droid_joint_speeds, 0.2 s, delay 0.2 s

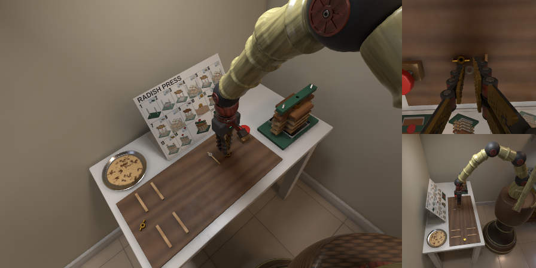R joints -30 28 35 84 1 32 -10, 545 295 88, 1 1 -100, -62 78 0, 14. Torso joints 255. Camera 47 335 801, 62 6 -78, -1 -100 -8

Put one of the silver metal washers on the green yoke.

[0.31, -0.16, -0.12, 0.02, 0.00, 0.25, -0.31, 0.92, 0.000]
